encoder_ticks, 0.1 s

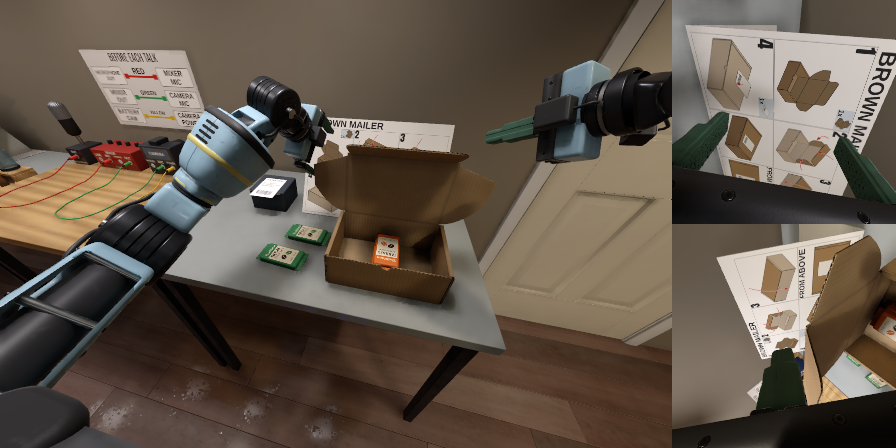R joints 111 36 -43 93 71 -71 113, 677 -153 318, 67 54 -51, -55 -11 -83, 0. L joints 108 22 -42 71 -136 77 -73, 777 195 221, 72 -17 -67, 65 -17 74, 108. Torso joints 314. Base. Camera 226 20 446, 75 19 -63, 24 -97 0
3315,2453,1557,3103,2851,1239,3338,0,3279,2299,1568,2857,495,2923,1214,108,314,0,0,2048

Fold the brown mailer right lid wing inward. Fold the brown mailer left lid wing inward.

3354,2463,1507,3037,2817,1201,3325,0,3280,2299,1568,2857,495,2923,1214,108,314,0,0,2048
